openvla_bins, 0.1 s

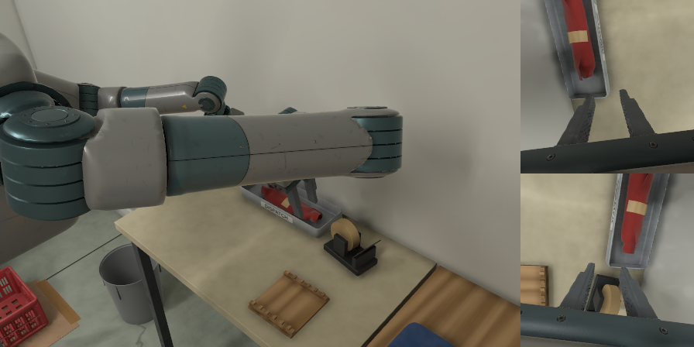R 113 79 1239, 22 68 70, 67 -63 40, 44. L -63 -14 1385, 22 69 69, -67 63 -41, 44. Base. Camera 916, -6 -81 -58

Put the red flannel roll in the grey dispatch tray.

125 129 119 128 128 128 88 120 127 124 128 128 128 88 128 128 128
